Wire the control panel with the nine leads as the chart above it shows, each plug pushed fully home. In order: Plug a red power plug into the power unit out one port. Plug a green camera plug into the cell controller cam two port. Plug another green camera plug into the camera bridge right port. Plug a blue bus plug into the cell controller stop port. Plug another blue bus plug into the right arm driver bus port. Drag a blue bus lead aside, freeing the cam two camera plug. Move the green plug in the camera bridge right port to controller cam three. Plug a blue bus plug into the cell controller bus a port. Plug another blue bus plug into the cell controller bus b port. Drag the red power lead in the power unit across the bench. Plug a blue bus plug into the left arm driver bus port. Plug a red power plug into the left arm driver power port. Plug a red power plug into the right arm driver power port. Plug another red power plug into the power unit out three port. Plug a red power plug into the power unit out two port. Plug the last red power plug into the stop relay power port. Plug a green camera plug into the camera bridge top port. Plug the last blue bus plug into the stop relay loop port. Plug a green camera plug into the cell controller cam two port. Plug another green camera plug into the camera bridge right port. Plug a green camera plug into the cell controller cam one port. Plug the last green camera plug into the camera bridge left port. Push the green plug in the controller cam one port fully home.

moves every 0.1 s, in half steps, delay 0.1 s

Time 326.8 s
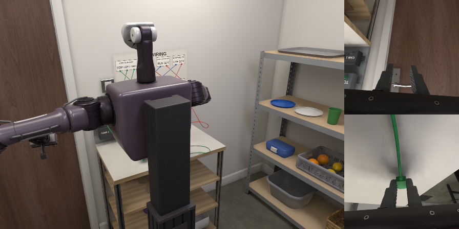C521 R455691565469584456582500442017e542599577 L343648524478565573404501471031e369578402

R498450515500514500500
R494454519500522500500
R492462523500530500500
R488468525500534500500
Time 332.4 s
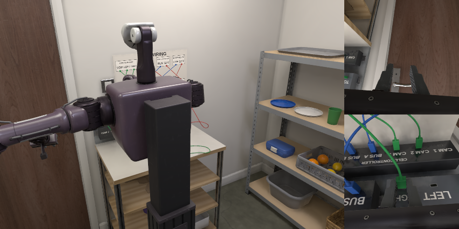C521 R415646627475585546413500451017e505588579 L343647524478565573404500471031e369578402

R493500521
hold
hold
hold
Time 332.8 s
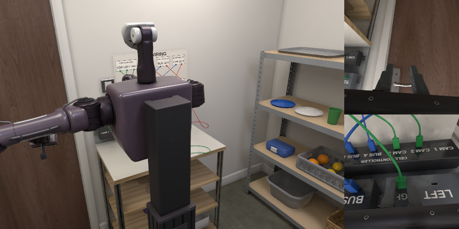C521 R415646628475585546412501452017e504588579 L343647524478565573404501470031e369578402

R502500505
R505500498e511494504
R506500497e508496502
hold
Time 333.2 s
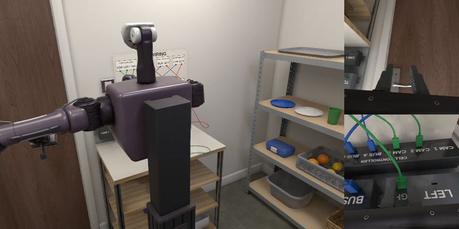C521 R415647628475585547412500452017e506587580 L343648524478565573404501470031e369578402

hold
hold
hold
hold
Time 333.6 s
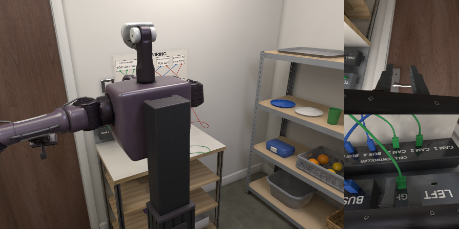C521 R415647628474584547412500452017e506587580 L343648524478565573404501470031e369578402

R504500498500500500514
hold
hold
hold
R504498498
